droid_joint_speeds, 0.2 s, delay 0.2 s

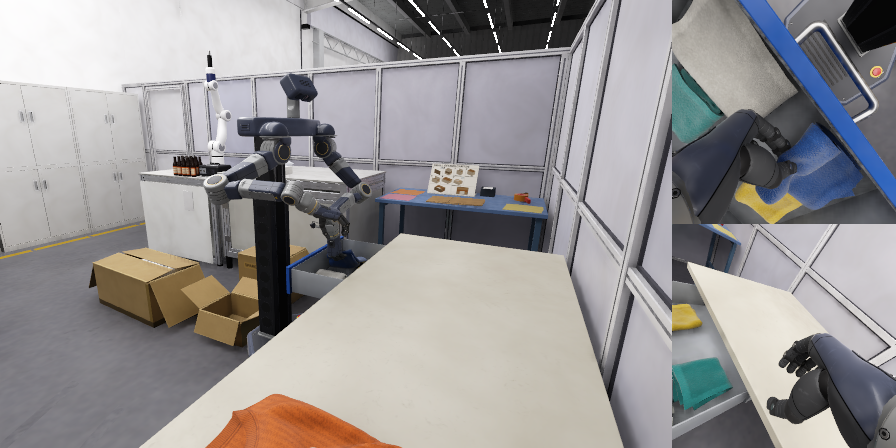R joints 102 64 -100 107 101 -50 -45, 406 -285 964, 14 24 -96, 75 60 26, 44, tips 15 17 124, 21 77 125, 4 76 125, -12 77 122, -27 79 109. L joints 13 38 -114 86 32 -88 6, 237 73 737, 5 79 -61, -8 61 79, 2, tips 15 -33 125, 21 -51 124, 7 -51 126, -12 -47 122, -28 -49 109. Torso joints 640. Base. Camera 1019 -1448 1346, -45 86 -25, 88 47 1

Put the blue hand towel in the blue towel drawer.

[0.00, 0.00, 0.00, 0.00, 0.00, 0.00, 0.00, 0.54, 0.000, 0.000, 0.000, 0.000, 0.000, 0.000, 0.000, 0.000, 0.000, 0.000, 0.000, 0.000, 0.000, 0.000, 0.000, -0.04, -0.01, 0.04, -0.03, 0.00, 0.00, 0.00, 1.00, 0.000, 0.000, 0.000, 0.000, 0.000, 0.000, 0.000, 0.000, 0.000, 0.000, 0.000, 0.000, 0.000, 0.000, 0.000, 0.000, 0.000, 0.000, 0.00]
